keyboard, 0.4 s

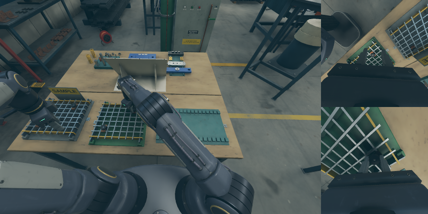R -173 659 475, 0 100 1, 57 0 82, 31. L -432 466 256, 0 100 0, -68 0 73, 41. Base. Camera 724, 0 80 60, 100 0 0

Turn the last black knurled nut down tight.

R> f1 z11
